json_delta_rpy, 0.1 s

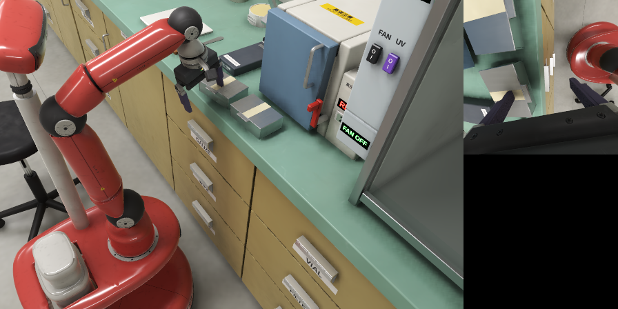R 341 -11 888, 23 4 -97, -96 -17 -23, 110. Camera -95 -711 1505, 43 55 -72, 81 -58 4

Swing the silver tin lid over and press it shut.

{"arm": {"position": {"x": 0.1, "y": 0.0, "z": 3.4}}}
